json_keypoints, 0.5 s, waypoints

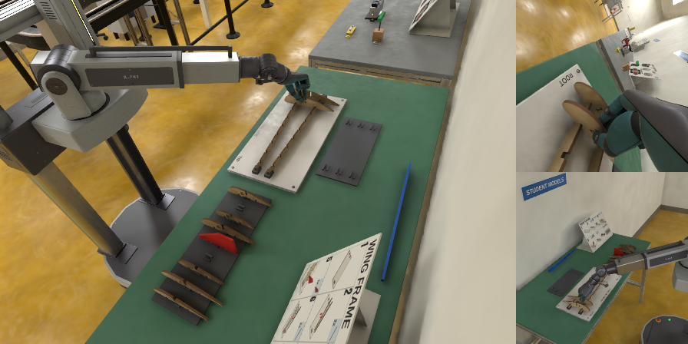R 656 462 45, 42 -3 -91, 12 99 2, 1, tips 15 39 122, 24 54 121, 7 55 123, -8 29 64, -17 31 57. Base. Camera 1014 -538 794, -36 57 -74, 90 41 -12
{"arm": {"points": [606.1, 466.2, 153.5, 655.1, 452.0, 44.4, 657.5, 472.7, 44.8], "thumb": [14.8, 38.9, 121.7], "index": [24.0, 54.0, 121.0], "middle": [7.3, 55.4, 122.5], "ring": [-7.6, 28.9, 64.1], "little": [-16.8, 31.1, 56.5]}, "base": [0.0, 0.0, 0.000]}

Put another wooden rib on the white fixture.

{"arm": {"points": [606.1, 466.6, 146.1, 655.0, 451.8, 36.9, 657.6, 473.6, 37.3], "thumb": [14.6, 37.7, 121.7], "index": [23.8, 55.0, 120.9], "middle": [7.3, 56.4, 122.5], "ring": [-8.0, 28.9, 63.6], "little": [-16.2, 31.1, 57.3]}, "base": [0.0, 0.1, 0.000]}
